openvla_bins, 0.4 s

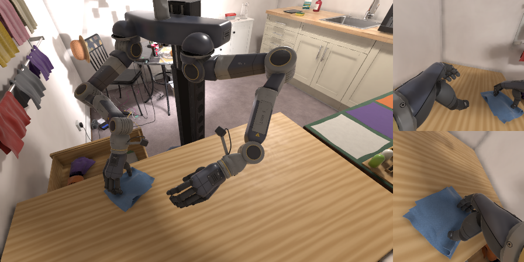R -295 211 752, 2 74 67, -24 65 -72, 69, tips 15 5 125, 21 88 125, 4 88 125, -12 89 121, -27 89 109. L -52 168 559, -76 40 52, 44 -29 85, 69, tips 15 -5 125, 21 -89 125, 4 -89 126, -13 -90 122, -27 -88 110. Base. Camera 1449, -3 -74 -67

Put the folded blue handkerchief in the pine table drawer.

130 123 134 129 165 162 182 128 128 128 128 128 128 128 128 129 128 128 128 128 128 128 128 128 128 128 128 128 186 128 128 128 128 128 128 128 128 128 128 128 128 128 128 128 128 128 128
